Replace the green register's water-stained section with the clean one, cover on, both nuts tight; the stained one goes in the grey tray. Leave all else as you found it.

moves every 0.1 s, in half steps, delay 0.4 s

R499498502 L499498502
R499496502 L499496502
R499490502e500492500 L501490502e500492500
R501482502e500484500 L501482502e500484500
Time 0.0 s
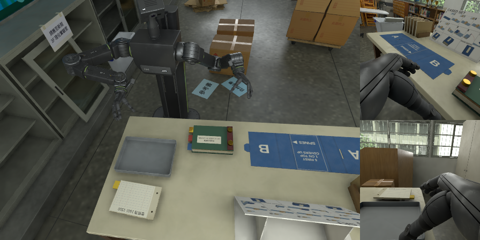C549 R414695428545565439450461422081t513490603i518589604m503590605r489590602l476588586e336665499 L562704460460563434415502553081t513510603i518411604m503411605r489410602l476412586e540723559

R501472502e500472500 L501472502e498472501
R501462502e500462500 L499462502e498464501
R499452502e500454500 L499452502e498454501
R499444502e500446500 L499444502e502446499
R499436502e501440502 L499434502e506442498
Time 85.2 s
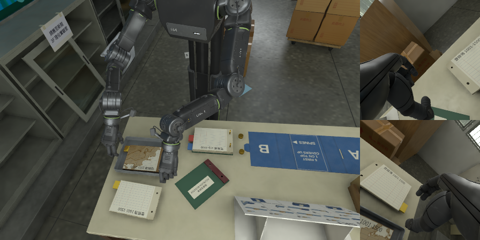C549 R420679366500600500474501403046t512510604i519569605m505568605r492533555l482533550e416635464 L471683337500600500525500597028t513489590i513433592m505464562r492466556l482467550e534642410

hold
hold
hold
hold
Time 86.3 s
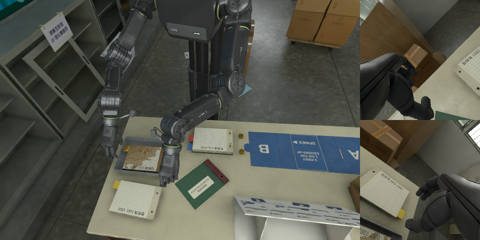C549 R421676363500600501474501404046t512510604i519569605m505568605r492533555l482533550e417633461 L472679334500600500526500596028t513489590i513433592m505464562r492466556l482467550e534639408

B503497501
B511488504
B522477509
B530468513
B533465513
B530468511
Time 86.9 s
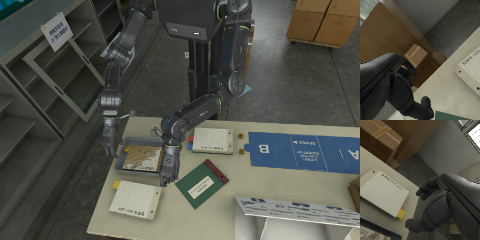C549 R420675363500600500474500403046t512510604i519569605m505568605r492533555l482533550e415633460 L472679333499600500526500597028t513489590i513433592m505464562r492466556l482467550e532639408

B522477509
B511489505
hold
hold
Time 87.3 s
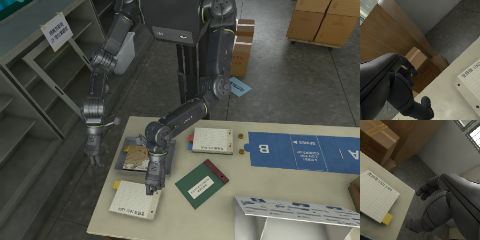C549 R404677353501600501478501403046t512510604i519569605m505568605r492533555l482533550e398633450 L456680325501600500522499597028t513489590i513433592m505464562r492466556l482467550e517639403

hold
hold
hold
hold
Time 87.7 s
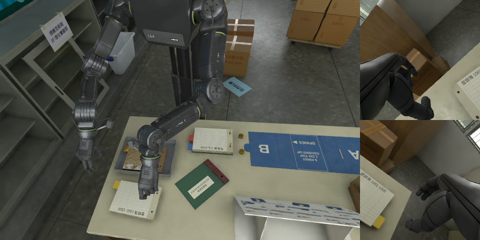C549 R404675351500600500479500402046t512510604i519569605m505568605r492533555l482533550e395633449 L457679325500600500521500598028t513489590i513433592m505464562r492466556l482467550e515640402

hold
hold
hold
hold
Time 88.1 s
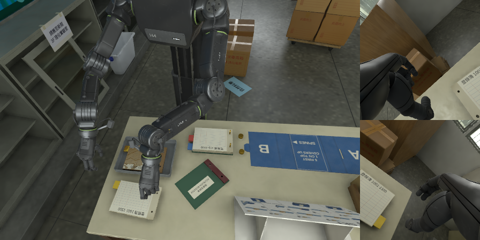C549 R403676351501600501479501402046t512510604i519569605m505568605r492533555l482533550e395633448 L455680324500600500522500598028t513489590i513433592m505464562r492466556l482467550e514639402

hold
hold
R501504504 L501502504
R501512504e503514497 L501512504e496512499
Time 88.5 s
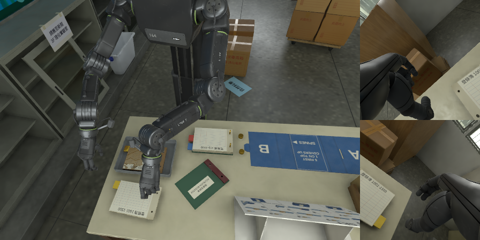C549 R404676351500600501479501402046t512510604i519569605m505568605r492533555l482533550e395633448 L456679324500600500521500598028t513489590i513433592m505464562r492466556l482467550e514639402

R501528504e503528497 L503528503e496528499
R501542502e503542495 L501544502e495542497
R501556502e505552496 L501556502e494550500
R501562502e505556496 L501562502e494554500
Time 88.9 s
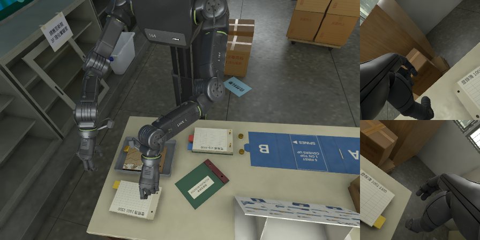C549 R403677351500600501479501402046t512510604i519569605m505568605r492533555l482533550e395634449 L456680324500600500521500598028t513489590i513433592m505464562r492466556l482467550e514640402

R501564504e506556498 L501562504e494554500
R501558504e505554496 L501558504e494552500
R501552504e503552497 L501552504e496550499
R499550502e503550497 L501552502e495550497
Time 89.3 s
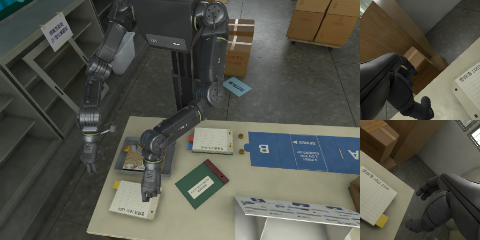C549 R403684351500600501479501402046t512510604i519569605m505568605r492533555l482533550e395639448 L456688324500600500521500598028t513489590i513433592m505464562r492466556l482467550e514646402

R499550502e503552497 L501552502e495550497
R499552502e503552497 L501552502e495552497
R501552502e503552497 L501552502e496552499
R501552504e503552497 L501550504e496552499
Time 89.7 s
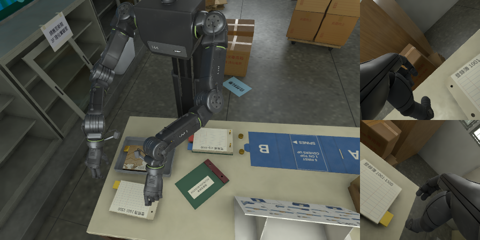C549 R404695351500600501479501402046t512510604i519569605m505568605r492533555l482533550e395651449 L456698324500600500521500598028t513489590i513433592m505464562r492466556l482467550e514657402

R501552504e503552497 L501552504e496550499
R501552504e503550497 L501550504e496550499
R501550502e503550495 L501550502e495550497
R501550502e503552495 L501550502e495552497
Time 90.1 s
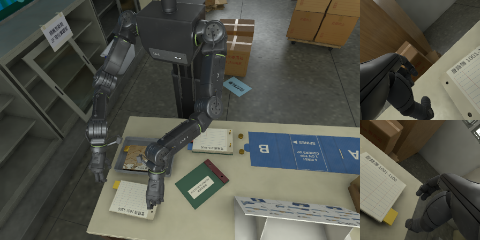C549 R403704351500600501479501402046t512510604i519569605m505568605r492533555l482533550e395660449 L456707324500600500521500598028t513489590i513433592m505464562r492466556l482467550e514666402

R501544502e501552496 L501544502e497552497
R501534502e501542496 L501534502e497542497
Re501526496 Le497526497
hold
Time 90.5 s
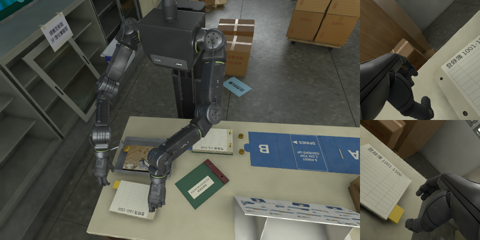C549 R403713351500600501479501402046t512510604i519569605m505568605r492533555l482533550e395668449 L456716324500600500521500598028t513489590i513433592m505464562r492466556l482467550e514675402

hold
hold
hold
R503522503 L501522504
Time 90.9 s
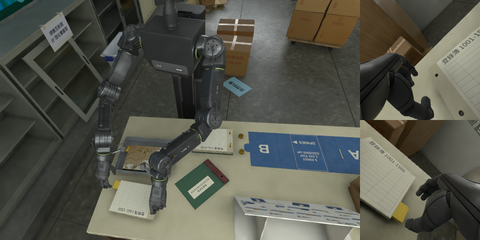C549 R403717351500600501479501402046t512510604i519569605m505568605r492533555l482533550e395674448 L456721324500600500521500598028t513489590i513433592m505464562r492466556l482467550e514681402

R505542503 L501542504
R505556503 L501556504
R502554501 L502556501
R502548501 L502550501
R503540503 L501540504
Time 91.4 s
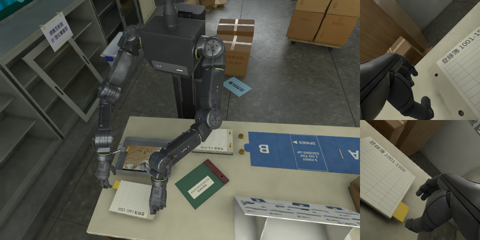C549 R404719351500600501479501402046t512510604i519569605m505568605r492533555l482533550e396675448 L456722324500600500521500598028t513489590i513433592m505464562r492466556l482467550e514681402

R501526504 L501526504
hold
hold
hold
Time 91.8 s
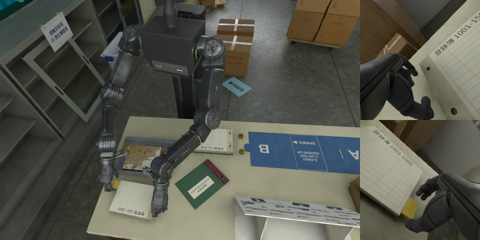C549 R404727351500600501479501402046t512510604i519569605m505568605r492533555l482533550e399677448 L456731324500600500521500598028t513489590i513433592m505464562r492466556l482467550e512683403

hold
hold
hold
hold
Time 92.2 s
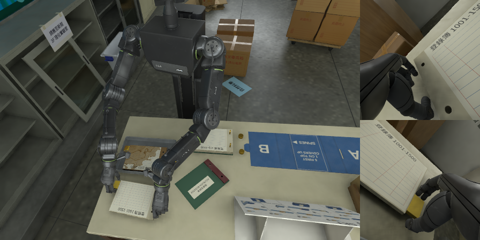C549 R404730351500600501479501402046t512510604i519569605m505568605r492533555l482533550e399678448 L457734324500600500521500598028t513489590i513433592m505464562r492466556l482467550e512683404

R502498501
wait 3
Rt500503500i500497500m500497500
Rt500509500i500492500m500495500
Rt500505500i500495500m500495500
Rt500504500i500495500m500495500
Rt500499500i500496500m500495500
Rt500506499m500497499
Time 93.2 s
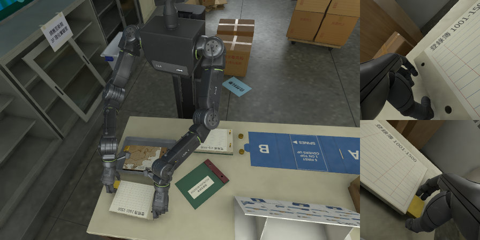C549 R404730351500600501479501402043t513511604i519567605m505567605r492533555l482533550e399678448 L457734324500600500521500598028t513489590i513433592m505464562r492466556l482467550e512683404

Rt502521495i499491498m500492497r500501498l500500498
Rt503534488i499486496m500487495r500500497l501500498
Rt504535486i498483495m500485494 L499498502
Rt504536485i498481494m499482493r500500498l501500498 L495498504
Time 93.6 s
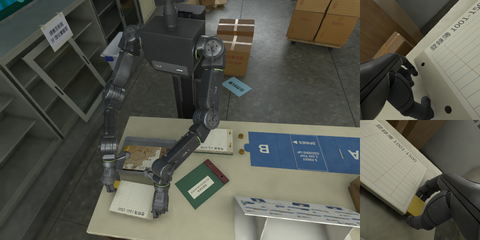C549 R404730351500600501479501402033t512515605i520561606m505561605r492533555l482533550e399678448 L457734324500600500521500598028t513489590i513433592m505464562r492466556l482467550e512683404

Rt504535486r500500498 L491498505
R505496503t504533487i499482495m499483494r500500498l500500498 L489498505
R507496502t503529490i499484496m500486495r500500498l500500498 L491498505
R511498501t502523493i499488497m500489497r500500498 L491498505
